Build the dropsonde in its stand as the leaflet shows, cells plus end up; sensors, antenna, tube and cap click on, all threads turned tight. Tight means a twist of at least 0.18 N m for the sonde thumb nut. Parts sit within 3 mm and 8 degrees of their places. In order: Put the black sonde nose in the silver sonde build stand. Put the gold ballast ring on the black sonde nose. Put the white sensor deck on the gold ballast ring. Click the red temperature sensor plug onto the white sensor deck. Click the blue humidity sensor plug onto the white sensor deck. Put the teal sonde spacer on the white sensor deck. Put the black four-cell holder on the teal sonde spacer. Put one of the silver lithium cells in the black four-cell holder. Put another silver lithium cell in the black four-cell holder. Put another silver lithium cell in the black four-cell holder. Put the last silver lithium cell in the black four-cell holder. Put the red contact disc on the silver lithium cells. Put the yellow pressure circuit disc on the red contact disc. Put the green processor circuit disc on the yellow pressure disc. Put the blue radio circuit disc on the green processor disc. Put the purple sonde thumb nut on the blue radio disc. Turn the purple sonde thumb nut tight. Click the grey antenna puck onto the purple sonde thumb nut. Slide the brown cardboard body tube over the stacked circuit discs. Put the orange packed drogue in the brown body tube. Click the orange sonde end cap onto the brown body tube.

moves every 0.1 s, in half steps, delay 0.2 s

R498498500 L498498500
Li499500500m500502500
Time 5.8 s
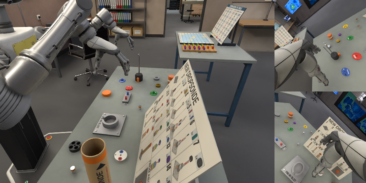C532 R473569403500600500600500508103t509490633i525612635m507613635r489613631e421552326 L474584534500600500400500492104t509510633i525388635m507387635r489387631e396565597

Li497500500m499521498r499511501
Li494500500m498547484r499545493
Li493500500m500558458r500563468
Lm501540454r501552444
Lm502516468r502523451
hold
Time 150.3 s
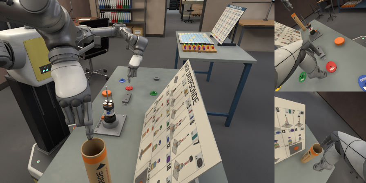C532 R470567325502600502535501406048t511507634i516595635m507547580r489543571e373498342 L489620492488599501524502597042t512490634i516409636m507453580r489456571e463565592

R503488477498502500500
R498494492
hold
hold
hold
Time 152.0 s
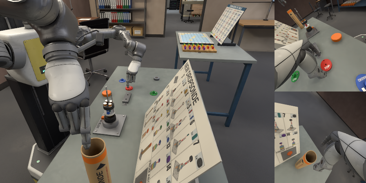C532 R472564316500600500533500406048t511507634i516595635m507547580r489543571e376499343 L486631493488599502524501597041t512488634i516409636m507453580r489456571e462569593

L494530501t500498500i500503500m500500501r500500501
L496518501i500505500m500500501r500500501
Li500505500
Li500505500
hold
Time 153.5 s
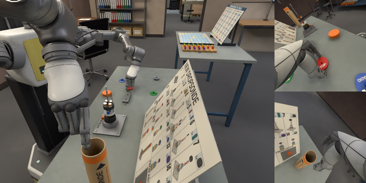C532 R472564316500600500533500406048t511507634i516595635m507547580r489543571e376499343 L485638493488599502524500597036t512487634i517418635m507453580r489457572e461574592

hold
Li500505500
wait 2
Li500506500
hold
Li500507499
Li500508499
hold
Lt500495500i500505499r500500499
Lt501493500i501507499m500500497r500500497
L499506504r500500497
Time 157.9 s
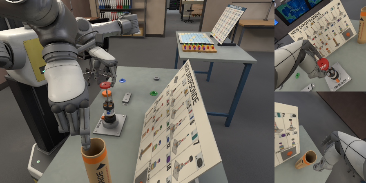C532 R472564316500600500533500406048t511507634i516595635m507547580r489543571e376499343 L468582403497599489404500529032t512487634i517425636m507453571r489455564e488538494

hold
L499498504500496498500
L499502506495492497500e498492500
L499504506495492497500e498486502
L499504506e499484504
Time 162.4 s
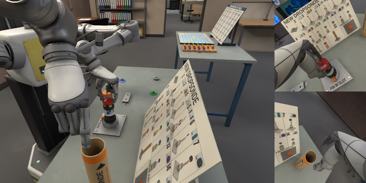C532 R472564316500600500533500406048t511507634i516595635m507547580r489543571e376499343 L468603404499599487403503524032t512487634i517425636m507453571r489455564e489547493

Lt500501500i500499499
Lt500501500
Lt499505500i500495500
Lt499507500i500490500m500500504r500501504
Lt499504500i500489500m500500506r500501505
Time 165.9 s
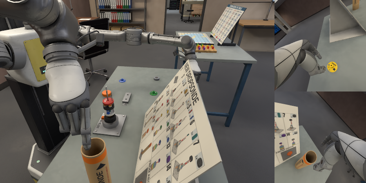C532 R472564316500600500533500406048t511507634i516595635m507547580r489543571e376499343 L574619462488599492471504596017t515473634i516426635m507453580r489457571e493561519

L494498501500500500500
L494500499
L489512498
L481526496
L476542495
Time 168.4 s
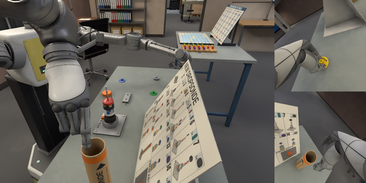C532 R472564316500600500533500406048t511507634i516595635m507547580r489543571e376498343 L569636460488599493471503596002t517462633i517435634m507453575r489457567e493569525

L445438473t500490497i502510497m500500497r500499497e498452546
L422442460t500490497m500500497r500499497
L408442452t500490497m500500497r500499498
L403444449t500490497m500499498
L403442449t500490497m500499498r500498499
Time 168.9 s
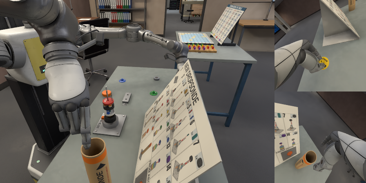C532 R472563316500600500533500406048t511507634i516595635m507547580r489543571e376498343 L558620454488599493471503596001t517461633i517435635m507453571r489456562e492557538

L403442449t500490497e495454507
L403442449498506502500t500490497e495454497
L403444447498512502500t500490497
L403446447500516502500t500490497
L402448445500520500500t500490497
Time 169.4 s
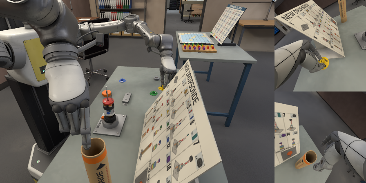C532 R472564316500600500533500406048t511507634i516595635m507547580r489543571e376499343 L532605440488599493472503596002t517461633i518435635m507452568r489453560e490544545

L402450445500528500500t500490497
L400452446500534502500t500490497e506480452
L400454446500540502500t500490497
L400454446498546502500t500490497
L398456444498550502500t500490497
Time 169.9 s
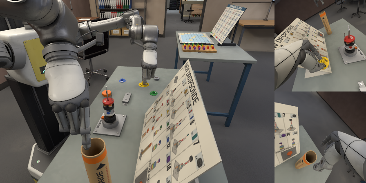C532 R472564316500600500533500406048t511507634i516595635m507547580r489543571e376499343 L505591425487599497494503600002t517461633i518435635m507452568r489453560e490537538

L400458446500552502500t500490497
L405460449500550502500t500490497e500496414
L414464453500544502500t500490497
L431472464500536500500t500490497
L447486475500528500500t500490497
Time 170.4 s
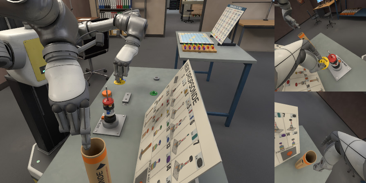C532 R472564316500600500533500406048t511507634i516595635m507547580r489543571e376499343 L479580411486599503538503592002t517461634i518435635m507452568r489453560e491535519

L468504486498516500500t500490497
L483520496498508502500t500490497
L494518501t500490497
Lt500490497
Lt500490497
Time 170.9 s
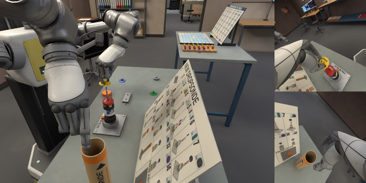C532 R472564316500600500533500406048t511507634i516595635m507547580r489543571e376499343 L466579404487599506558503581002t517461634i518435635m507452568r489453560e490536507

Lt500490497
Lt500490497
L503500503502502498500t500490497
L505502505503502495500t500490497
L503504503t500490497
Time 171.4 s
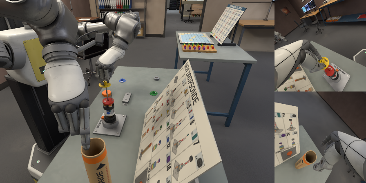C532 R472564316500600500533500406048t511507634i516595635m507547580r489543571e376499343 L466580404487599506558503581002t517461634i518435635m507452568r489453560e491537507

L499504504502500498500t500490497
L499504504t500490497
L498504502t500490497
L498504502t500490497
L498504502t500490497
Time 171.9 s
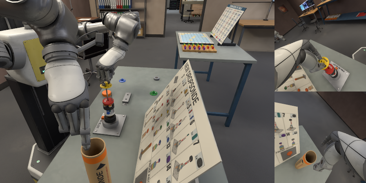C532 R472564316500600500533500406048t511507634i516595635m507547580r489543571e376499343 L467581404489599508559500581002t517461634i518435635m507452568r489453560e490537506

L498504502t500490497
L498504502t500490497
L499506504t500490497
L499508504t500490497
L498510502t500490497e500502498
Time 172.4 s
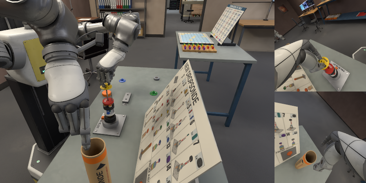C532 R472564316500600500533500406048t511507634i516595635m507547580r489543571e376499343 L467583404489599508559500581002t517461634i518435635m507452568r489453560e490538506

L498510502t500490497
L498508502t500490497
L498510502t500490497
L498510502t500490497
L498510502t500490497
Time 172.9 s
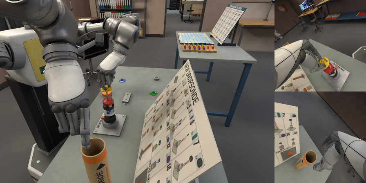C532 R472564316500600500533500406048t511507634i516595635m507547580r489543571e376499343 L467586404489599508559500581002t517461634i518435635m507452568r489453560e491538506

L499508504t500490497
L499508504t500490497
L500506502t500490497
L498504502t500490497
L498504502t500490497
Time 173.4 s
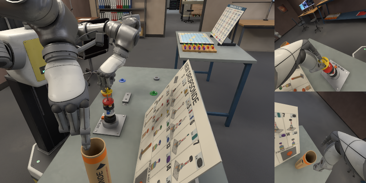C532 R472564316500600500533500406048t511507634i516595635m507547580r489543571e376499343 L467589404489599508559500581002t517461634i518435635m507452568r489453560e491540506

L499504504t500490497
L498506502t500490497
L498508502t500490497
L498510502t500490497
L498510502t500490497
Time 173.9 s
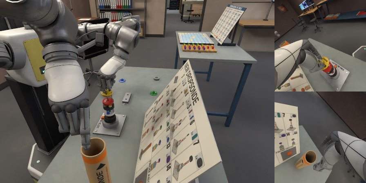C532 R472564316500600500533500406048t511507634i516595635m507547580r489543571e376499343 L467591404489599508559500581002t517461634i518435635m507452568r489453560e491541506

L498510502t500490497
L498508502t500490497
L498508502t500490497
L499510504t500490497
L499510504t500490497
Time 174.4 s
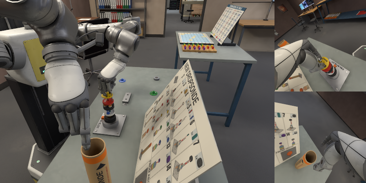C532 R472564316500600500533500406048t511507634i516595635m507547580r489543571e376499343 L467594404489599508559500581002t517461634i518435635m507452568r489453560e491543506

L500510502t500490497
L498510502t500490497
L498510502t500490497
L498510502t500490497
L498510502t500490497
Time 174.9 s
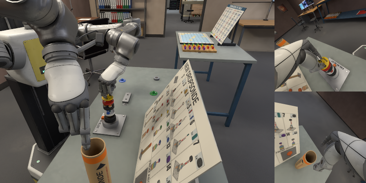C532 R472564316500600500533500406048t511507634i516595635m507547580r489543571e376499343 L467597404489599508559500581002t517461634i517435635m507452568r489453560e492545506

L499510504t500490497
L499510504t500492498i501508498
Lt500497499i500503499e500500498
L498502502t500501500i500500499
Li500499500
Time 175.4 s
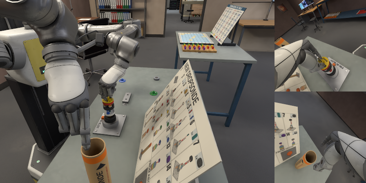C532 R472564316500600500533500406048t511507634i516595635m507547580r489543571e376499343 L467600404489599508559500581002t517461634i517434635m507452568r489453560e492547506

Lt500501500
L500500502t500501500i500499500
Lt499504500i500498500
hold
Lt499504500
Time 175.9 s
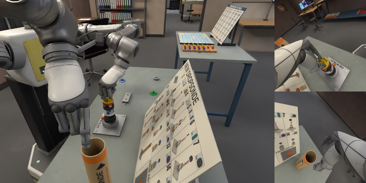C532 R472564316500600500533500406048t511507634i516595635m507547580r489543571e376499343 L467600404489599508559500581004t517462634i517432635m507452568r489453560e492546506

Li500501500
Lt499503501i500502500
hold
hold
hold
L516496490
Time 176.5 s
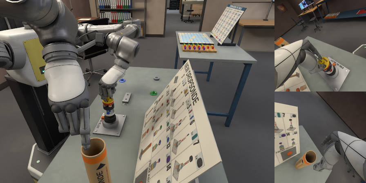C532 R472564316500600500533500406048t511507634i516595635m507547580r489543571e376499343 L467600404489599508559500581007t516465634i517432635m507452568r489453560e492546506

L535492480
L544492486500502500500t499506500i500495500m500501503r500501503
L552496503500504500500i499494500m500501506r500501506
L554506531498506500500i499495500m500500506r500501506
L552514560498506500500m500500507r500501506e508514539
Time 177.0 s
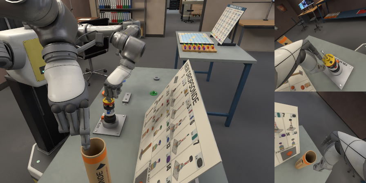C532 R472564316500600500533500406048t511507634i516595635m507547580r489543571e376499343 L475599401489599508560500580012t515470634i517430635m507452569r489454562e491547503

L557520582500508500500m500500503r500502505e508512556
L561522591500512500500m499500502
L565522592500512500500m499500502r500501502
L565524594500512502500
L565524594500512502500m500500502e502518545
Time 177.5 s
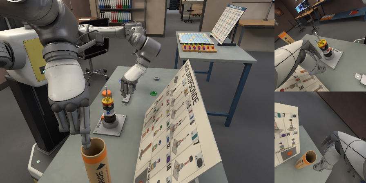C532 R472564316500600500533500406048t511507634i516595635m507547580r489543571e376499343 L491604419489599508566501575017t515472634i517426635m507453576r489456571e493551515

L565524594500512500500m500500502e501512541
L565522594500512500500m500500502e497514535
L564522595500512500500e499514531
L565524594502512500500
L565524592502512500500
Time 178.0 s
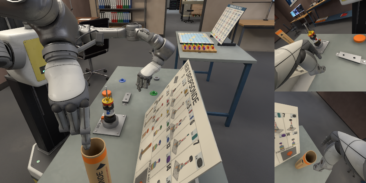C532 R472564316500600500533500406048t511507634i516595635m507547580r489543571e376499343 L509611445489599508574503567017t515472634i517425635m507453579r489457571e493556529

L562522589500512500500
L557520584502510500500e500508500
L545516566502508500500
L532510544502506500500
L515504521
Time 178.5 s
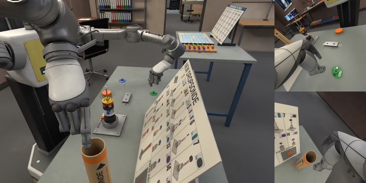C532 R472564316500600500533500406048t511507634i516595635m507547580r489543571e376499343 L526618468489599509580503560017t515472634i517425635m507453580r489457571e492560536

hold
L496498501
hold
L497502503
L495514505
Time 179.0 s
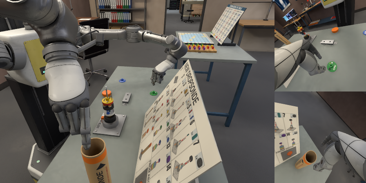C532 R472564316500600500533500406048t511507634i516595635m507547580r489543571e376499343 L529619473490599510581503558017t515472634i517425635m507453580r489457571e492560536

L490530508
L484544512
L485550516t500499500
L488546513
L490540508t500495499i500505499m500500499r500500499e501518494
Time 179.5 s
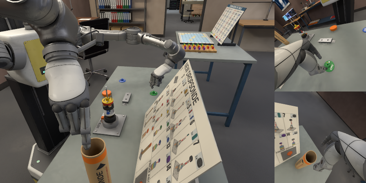C532 R472564316500600500533500406048t511507634i516595635m507547580r489543571e376499343 L527627474490599510581503558017t515472634i517425635m507453580r489457571e492564538

L491534506500502500500t500499500i500501500m500500501r500500501
L495528503t501497500i500503500
L497516503t500498501i499503501r500500501
Lt501497500i500504500
L496498501t500497500i500505500
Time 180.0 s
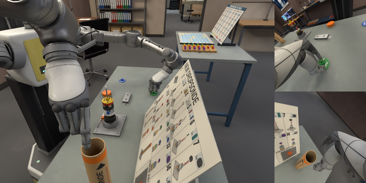C532 R472564316500600500533500406048t511507634i516595635m507547580r489543571e376499343 L525637476489599510582503557012t515469634i517428635m507453580r489457572e491569539

Lt501496500i501506500
L498498500
Lt500497500i500506500
Lt500499500i500502500
Lt501494498i501506498m500500499r500500498
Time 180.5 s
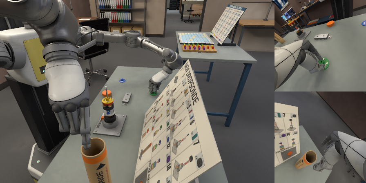C532 R472564316500600500533500406048t511507634i516595635m507547580r489543571e376499343 L525637476490599510582503557005t516465634i517435636m507453580r489457572e491569539

Lt501489496i502510496m500500496r500500497
Lt501487496i502512496r500500497
Lt501488496m500500496r500500497
Lt501488497m500500497r500500497
L498498498t501488497m500500497r500500497
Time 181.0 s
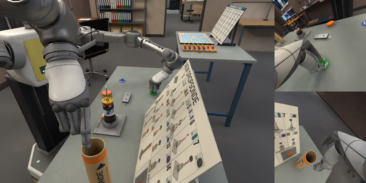C532 R472564316500600500533500406048t511507634i516595635m507547580r489543571e376499343 L525637476490599510582503557002t516464634i518437635m507453577r489457569e491569539

Lt501488497m500500497r500500497
Lt501488496m500500497r500499497
L496498501t501488496i502512496m500500497r500499497
Lt501488496m500500497r500499497
Lt501488497m500500497
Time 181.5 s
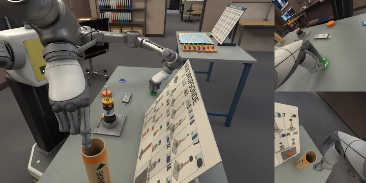C532 R472564316500600500533500406048t511507634i516595635m507547580r489543571e376499343 L525637476490599510582503557002t516463634i518437636m507453572r489456564e491569539

L498486500t501488497m500499497r500499498
L498464500t501488496
L492446493500494500500
L482436483500488500500
L468430466500476500500e498462521
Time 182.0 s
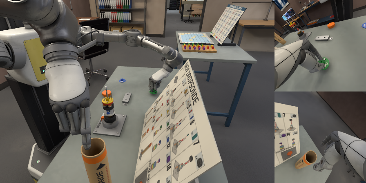C532 R472564316500600500533500406048t511507634i516595635m507547580r489543571e376499343 L525632475490599510582503558002t516463634i518437636m507452568r489455560e491567540

L454430447498464500500
L442428433498454500500
L437424426498450500500
L432424423498448500500e496454517
L432426421498446502500e493448514
